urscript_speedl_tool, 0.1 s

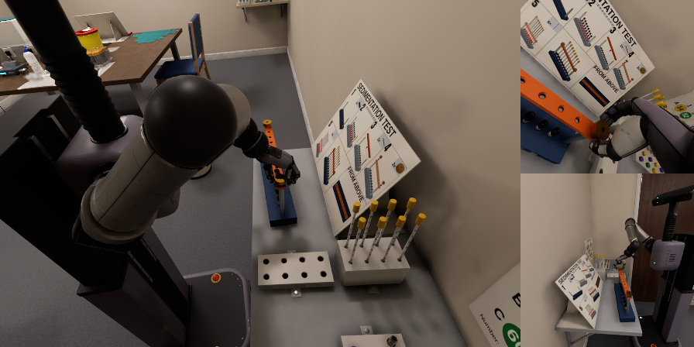R 10 462 477, -1 100 0, 99 1 -13, 31, tips 12 18 104, 20 62 105, 6 61 105, -8 34 52. Base. Camera 1437, -6 67 74, 100 9 0

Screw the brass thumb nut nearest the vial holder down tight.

speedl(in_tool([-0.001, 0.004, -0.002, -0.10, 0.00, -0.95]), a=5)
rq_move(171)
set_thumb([0.005, 0.042, 0.001])
set_index([0.005, -0.046, -0.001])
set_middle([0.000, -0.046, 0.000])
set_ring([0.000, 0.000, 0.000])
set_base([0.000, 0.000, 0.00])
